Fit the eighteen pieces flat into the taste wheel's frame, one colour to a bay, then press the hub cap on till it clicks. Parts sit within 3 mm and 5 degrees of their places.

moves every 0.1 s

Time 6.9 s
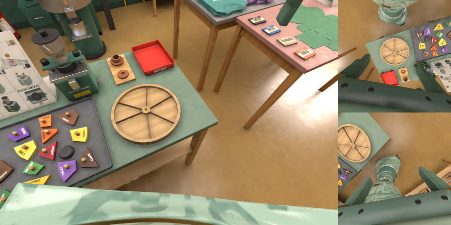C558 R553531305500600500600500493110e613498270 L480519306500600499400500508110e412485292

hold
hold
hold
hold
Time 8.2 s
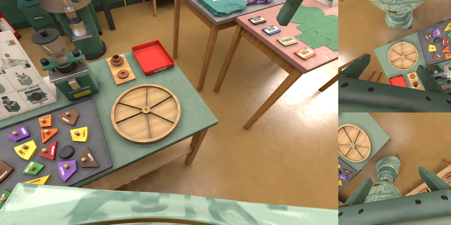C558 R553531305500600500600500493110e613498270 L485522306511599494402512515110e412491297

L520511495494508486500e495519511
L523510493492507483500e495523513
L525509491491506480500e493528514
L526505490490505478500e494529513
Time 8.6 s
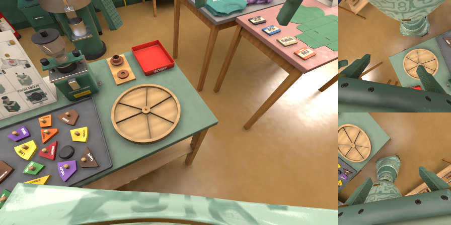C558 R553531305500600500600500493110e613498270 L494527304531593482409534523110e409500302

L528501488488504476500e493532512
L528496487486502474500e492535511
L527490488484500472500e492538510
L525484490482498471500e491542508
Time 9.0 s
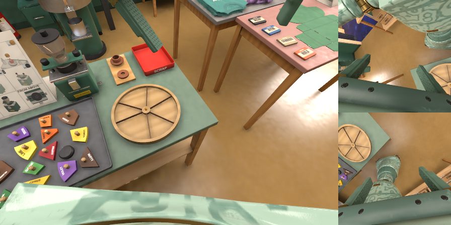C558 R553531305500600500600500493110e613498270 L507527298563569463432571516110e406514307

L521478494480495470500e490543505
L517473500478492469500e489546502
L511468508475489469500e487546498
L504466517473486470500e488547495
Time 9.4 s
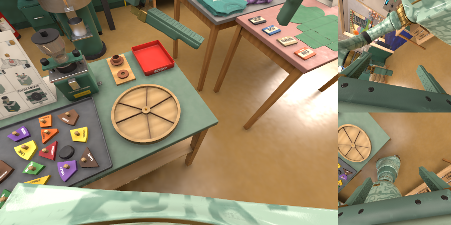C558 R553531305500600500600500493110e613498270 L514516298588522457468593484110e402532308

L496468527472484471500e487547491
L489472538469481472500e486547487
L481479548467479475500e487546484
L473490556466477477500e487545480
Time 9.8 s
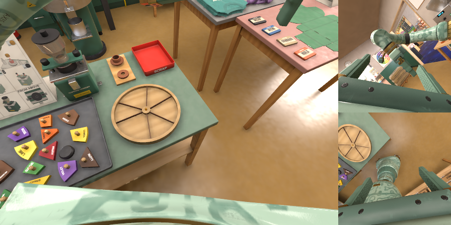C558 R553531305500600500600500493110e613498270 L511505314595472485514580442110e397551303

L465503561465475479500
L458517563463474482500
L454532561463474485500e487537471
L449547558462472488500e488536468
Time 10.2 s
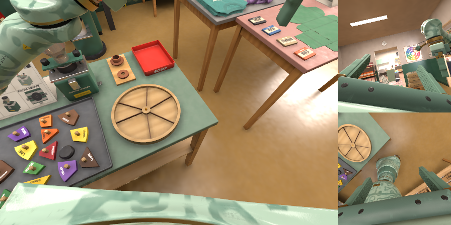C558 R553531305500600500600500493110e613498270 L494511339581455538555535425110e390567292

L446561550463472491500
L444571539463473494500e488525465
L442581528463473498500e488521464
L440586516463473501500e488517464
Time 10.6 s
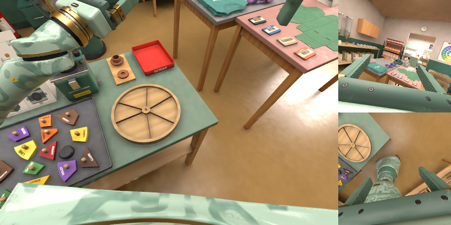C558 R553531305500600500600500493110e613498270 L470540356553482583583493445110e385578277

L437588505463473503500e490514464
L434588495463475505500e491512465
L430589486462476507500e492510465
L427586477461477507500e494509467
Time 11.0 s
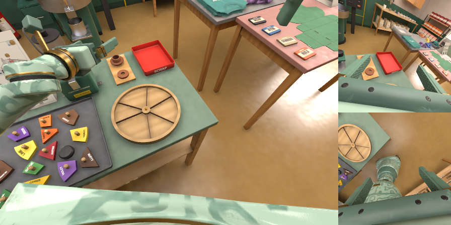C558 R553531305500600500600500493110e613498270 L442577355519533592597481487110e380582261

L431575469462480506500e496507470
L436567463463483504500e498506472
L443556459466487503500e498504475
L449546457469490501500e498503477
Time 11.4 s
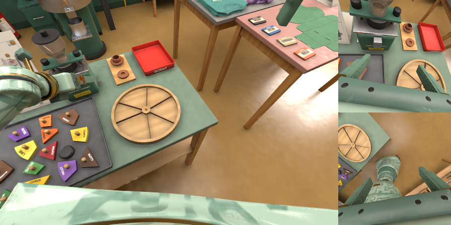C558 R553531305500600500600500493110e613498270 L415605341496575566598489519110e378585248

L454538455472492500500e498501478
L460530455474493499500e498499480
L466524455477495498500e498497481
L471518458480496497500e497496483
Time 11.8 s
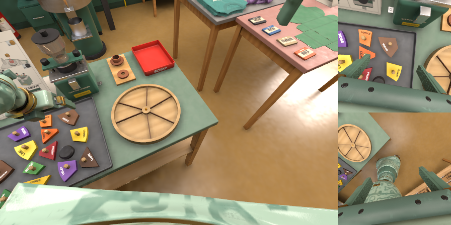C558 R553531305500600500600500493110e613498270 L398618322493594534595496531110e377585238

L475513462482498497500e497496485
L478509466484499497500e497495487
L481506469487499497500e498495488
L484504473489499498500e498495489
